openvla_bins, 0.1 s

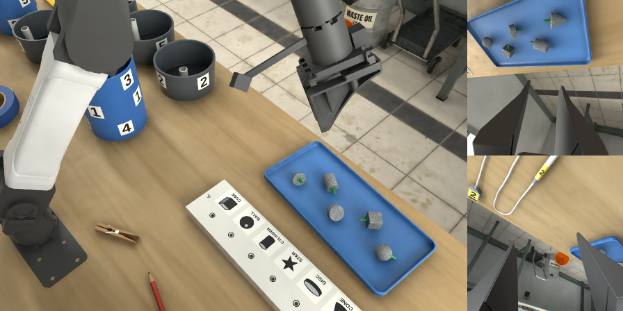R 310 221 359, 27 28 92, -96 17 23, 75. L 133 -56 584, 41 76 51, -4 -54 84, 36. Camera 539, 0 -63 -78

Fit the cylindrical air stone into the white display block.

128 128 128 128 128 128 255 129 129 129 132 141 136 122
